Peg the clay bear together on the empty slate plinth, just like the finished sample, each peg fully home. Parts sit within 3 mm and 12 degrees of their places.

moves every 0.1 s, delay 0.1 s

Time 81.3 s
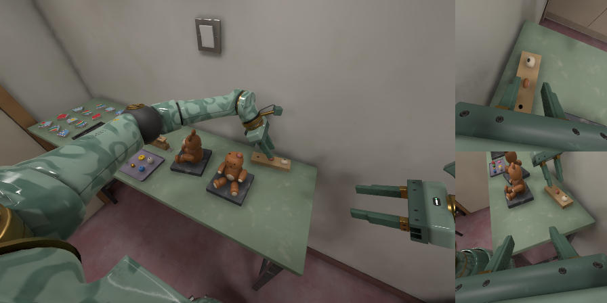C545 R570588299433557548558500581063e628558203 L539608358554582482468500405037e446558332 E526545

hold
hold
L503506502
L506513503501501500500
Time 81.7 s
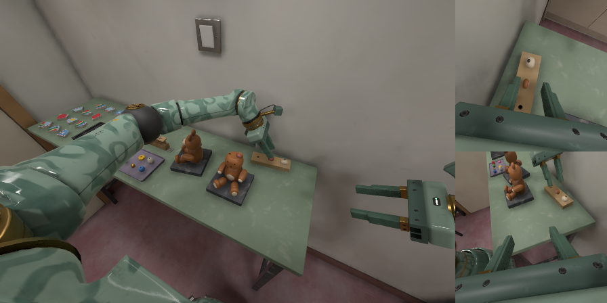C545 R570588299433557548558500581063e628558203 L540608358554582482469500405037e446558332 E526545

L506516502
L504514501500501500500
L503513499
L503511499
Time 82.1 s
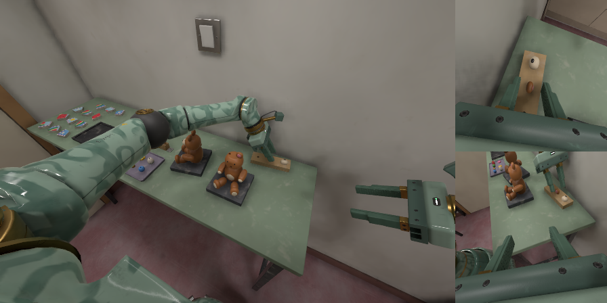C545 R570588299433557548558500581063e628558203 L542615359554582481467500406037e451561331 E526545

L502507499
hold
hold
L499499500500500500463
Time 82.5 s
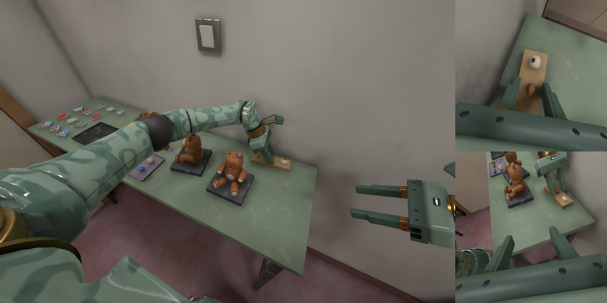C545 R570588299433557548558500581063e628558203 L543618359554582481467500406037e452562330 E526545

hold
hold
hold
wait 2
L500492500
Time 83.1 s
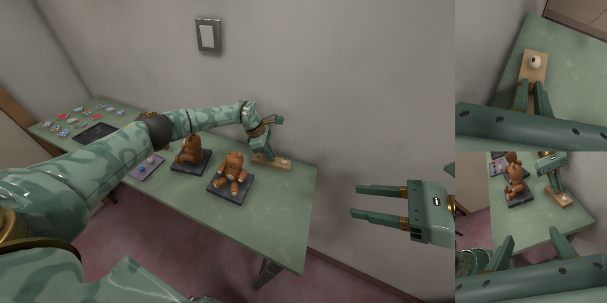C545 R570588299433557548558500581063e628558203 L543617359554582481467500406011e452562330 E526545

L500484499
L499479498
L498480496
L497481495
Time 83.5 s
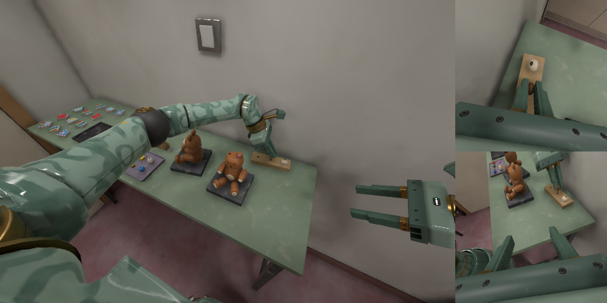C545 R570588299433557548558500581063e628558203 L543611359554582481467500405011e451560331 E526545

L495481495
L493479494
L489476493500501500500
L481468491500502500500
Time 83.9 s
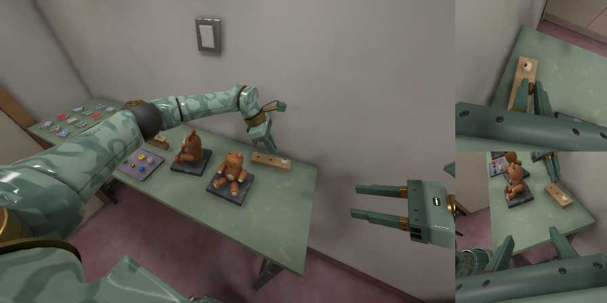C545 R570588299433557548558500581063e628558203 L540603356554582481467500406011e447556332 E526545

L472462489500502500500
L463459485500503500500
L457462481499504500500
L452466478499505500500
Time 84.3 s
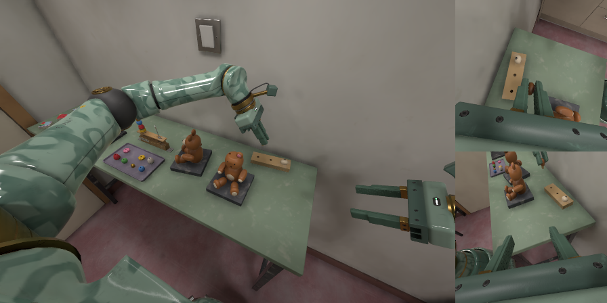C545 R570588299433557548558500581063e628558203 L527587351553582480464501407011e433549333 E526545

L451473477499505500500
L452486478499505500500
L458500480499504500500
L471513486499503501500
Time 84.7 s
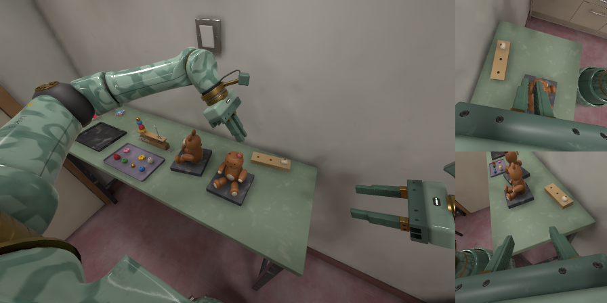C545 R570588299433557548558500581063e628558203 L507579342553582477459501409011e414544329 E526545

L485517493
L494513497
hold
hold
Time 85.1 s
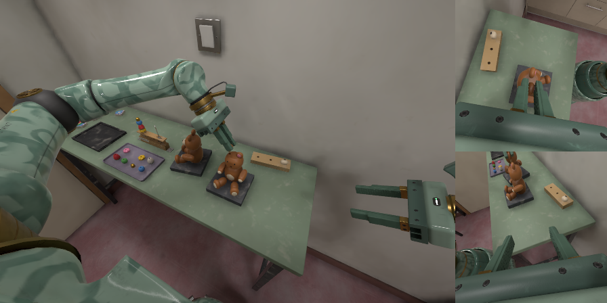C545 R570588299433557548558500581063e628558203 L501584340551582475457500410011e406546325 E526545

hold
L500500500
L500502500500501500500
L501503499500502500500
L501504499
L500505500
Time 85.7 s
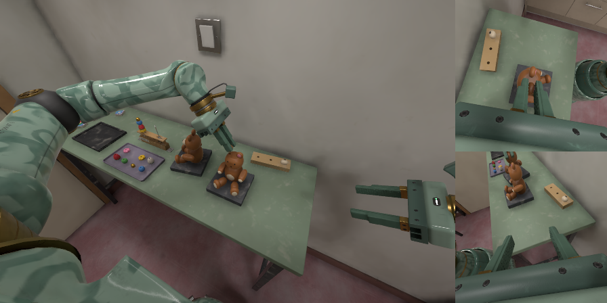C545 R570588299433557548558500581063e628558203 L502585340551582474456500410011e406547325 E526545

L500505500
L500504500
L500504499
L499504499
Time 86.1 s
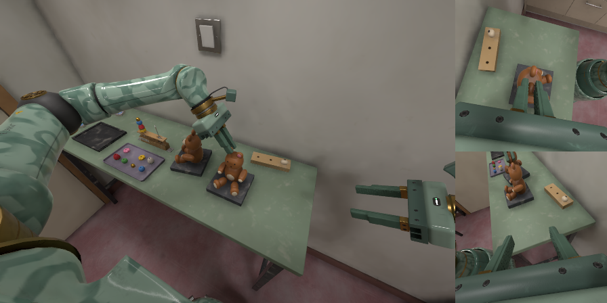C545 R570588299433557548558500581063e628558203 L502587340551582474455500411011e407547325 E526545

L499504499
L500504500
L500503500
hold
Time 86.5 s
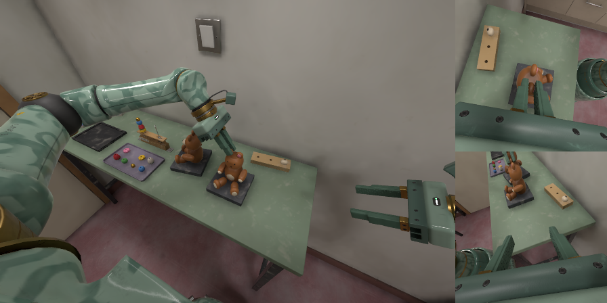C545 R570588299433557548558500581063e628558203 L502589340551582474455500411011e407548325 E526545

hold
L500501499500500500516
hold
hold
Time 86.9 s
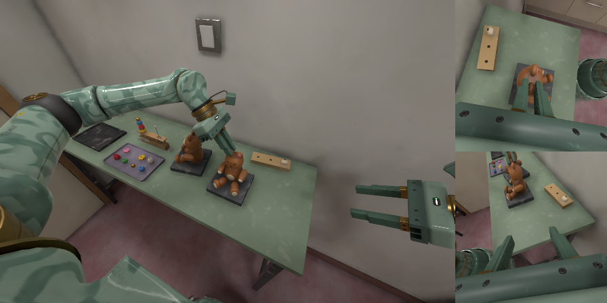C545 R570588299433557548558500581063e628558203 L502589340551582474455500411016e406548325 E526545

L500499500
L499497500
L497486501
L498476503500500499518e500487501
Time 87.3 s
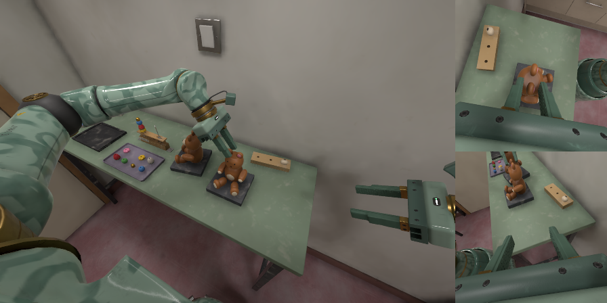C545 R570588299433557548558500581063e628558203 L501589340551582474455500411027e406548325 E526545

L513475507499499497500
L531482512497497494500
L545494517496495491500
L551502519496494489500
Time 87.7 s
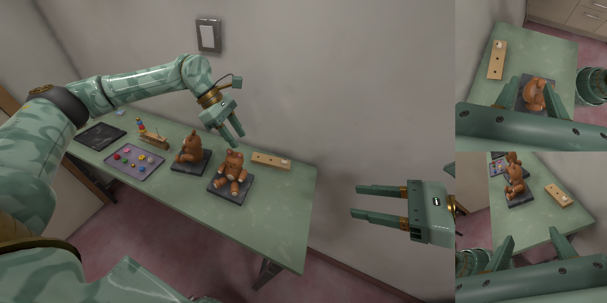C545 R570588299433557548558500581063e628558204 L510580344557578473458500409045e411545327 E526545

L552509520496493488500
L551513521495493488500
L548518521496493489500
L543520519497494490500
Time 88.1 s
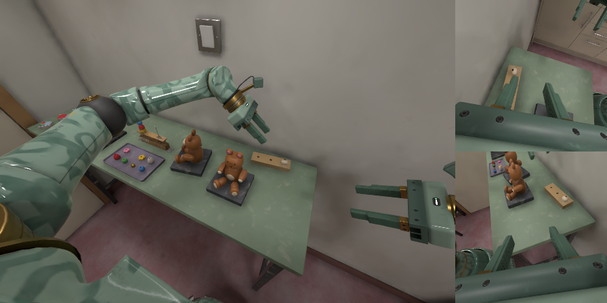C545 R570588299433557548558500581063e628558203 L531584352571566474466499406045e426553331 E526545

L532519514499495492500
L522515510499496494500
L511508505
L504503502
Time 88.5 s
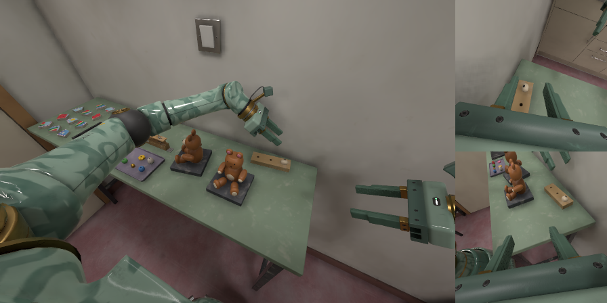C545 R570588299433557548558500581063e628558203 L544591358578558476471499404045e439560331 E526545

hold
hold
L504511498501501500500
L509523497
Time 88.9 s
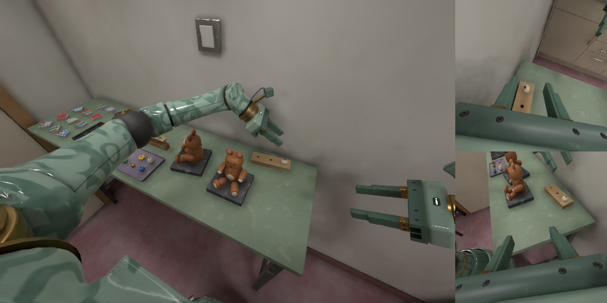C545 R570588299433557548558500581063e628558203 L544592358579557477472500404045e440561331 E526545

L513533496500502500500
L514536496500503500500
L513534495
L510527496500501500500
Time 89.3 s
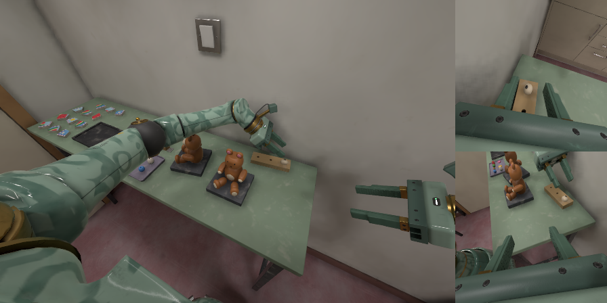C545 R570588299433557548558500581063e628558203 L550606357578557474468500405045e447567329 E526545

L507520498500501500500
L506516498
L505515498
L505513498
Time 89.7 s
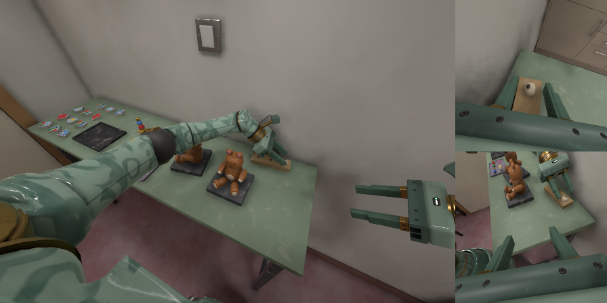C545 R570588299433557548558500581063e628558203 L553615356577557473467500406045e453571327 E526545

L503507499
L501502499
hold
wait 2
L500500500500500500460
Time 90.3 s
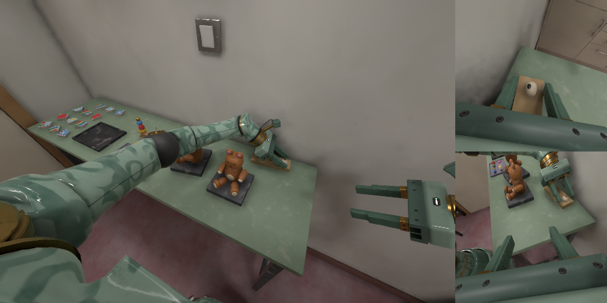C545 R570588299433557548558500581063e628558203 L555617355577557473467500406045e455573326 E526545

L499500500500500500460
L499500499500500500476
hold
hold
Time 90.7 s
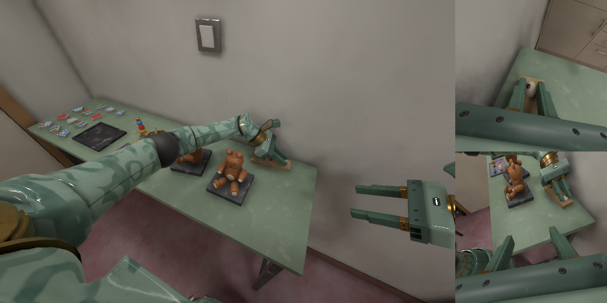C545 R570588299433557548558500581063e628558203 L554617356578557473467500406020e455573326 E526545

L500500500
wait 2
L500492500
L500484500
L499479498
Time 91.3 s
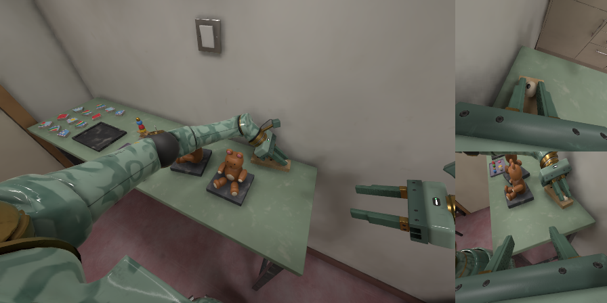C545 R570588299433557548558500581063e628558203 L554617355577557473467500406020e455572326 E526545

L499479496
L498480495
L497481495
L496481495502500499500
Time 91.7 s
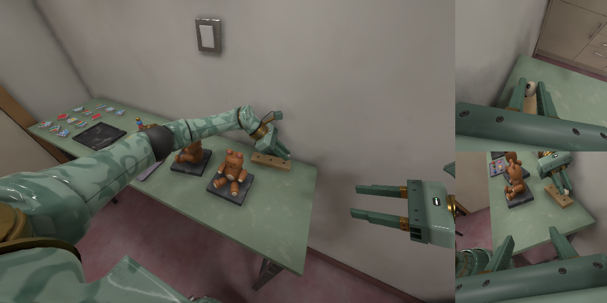C545 R570588299433557548558500581063e628558203 L554608354577557473467500405020e451569328 E526545

L496480495
L494477495503501498500
L493473495504501498500
L489463495507500497500
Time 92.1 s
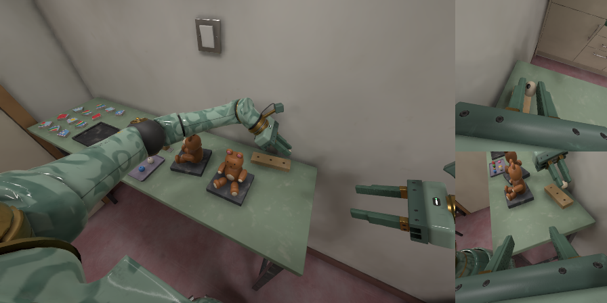C545 R570588299433557548558500581063e628558203 L552600352578557475467504406020e446566330 E526545

L486452493509501496500
L482445491512501495500
L479444489514501494500
L473448486519502492500
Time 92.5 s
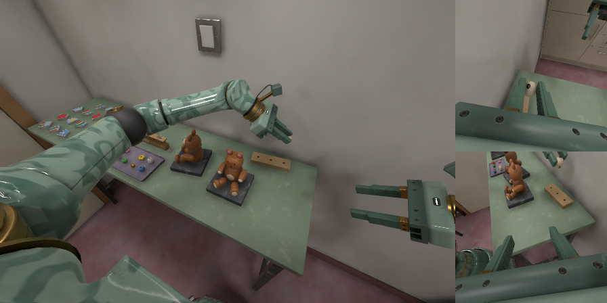C545 R570588299433557548558500581063e628558203 L546581350581556482467518407020e434558332 E526545

L467455483525502490500
L463467481529502488500
L461479479531503487500
L462491479531503487500
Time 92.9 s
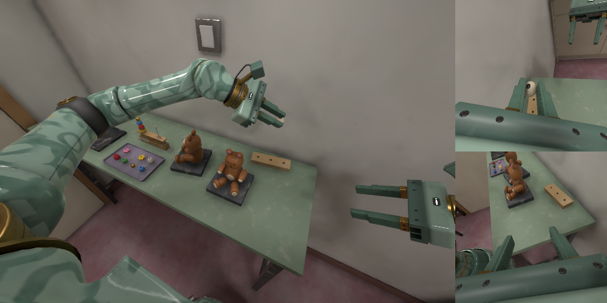C545 R570588299433557548558500581063e628558203 L533562343588547499471553420020e415552328 E526545

L462499478531503487500
L461510478532503487500
L462518478530502487500
L471523481523502490500
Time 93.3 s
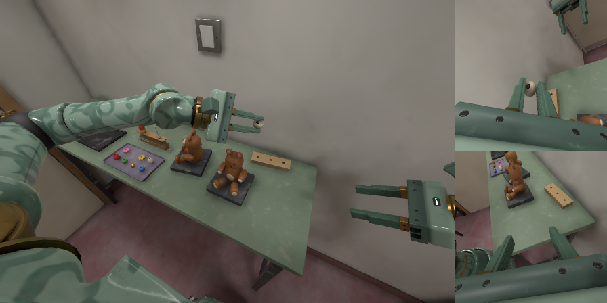C545 R570588299433557548558500581063e628558203 L516562335596526514482587454020e392553314 E526545

L481525486515502494500
L486527490511502496500
L486528490510501496500
L486534490510501496500
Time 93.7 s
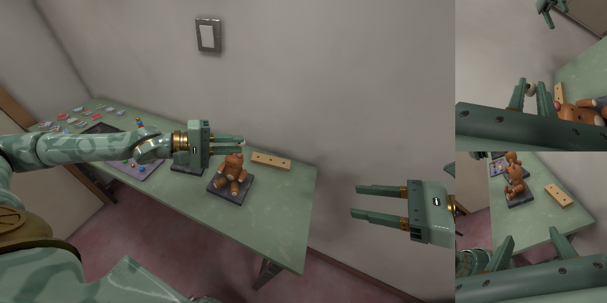C545 R570588299433557548558500581063e628558203 L507572328598511516492598479020e382558302 E526545

L485542491510501496500e494522480
L487542493509501497500e496515486
L489538495507500497500e500513491
L494530499505500498500
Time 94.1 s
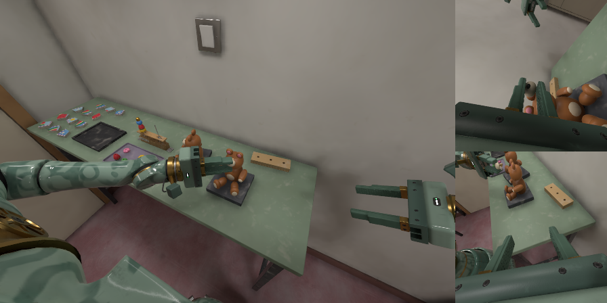C545 R570588299433557548558500581063e628558203 L501587325599503516498600494020e379567294 E526545

L498523505504500499500
L501514506
L501506503
hold
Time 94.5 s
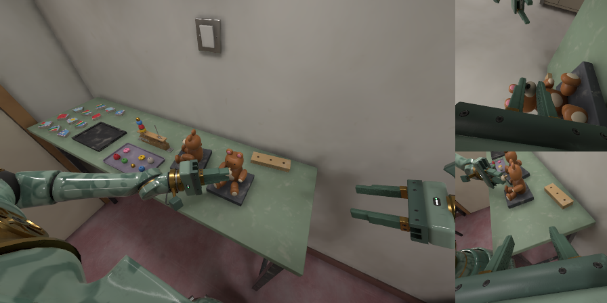C545 R570588299433557548558500581063e628558203 L499598326599499516501600501020e381571294 E526545

hold
hold
L500500501
L500500503500501499500
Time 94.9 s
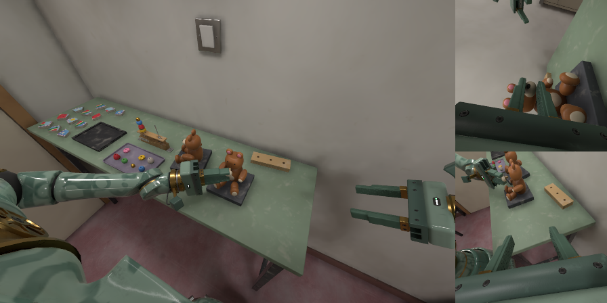C545 R570588299433557548558500581063e628558203 L499598326599500516500600500020e381572294 E526545

L501500504
L501501504499501499500
L501500505
L502500505e503497507
